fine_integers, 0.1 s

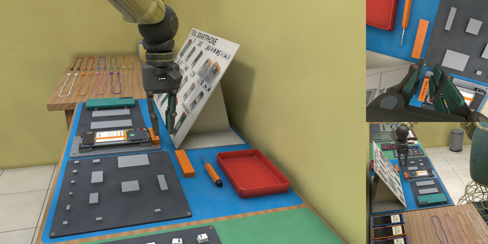R 749 -20 77, 2 -6 -100, -100 8 -2, 21. Camera 603 -649 359, 28 88 -39, 96 -29 2
74888,-1966,7671,21094,-22867,896,2099

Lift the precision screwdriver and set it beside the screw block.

77151,-7271,7748,21498,-22915,1006,2100
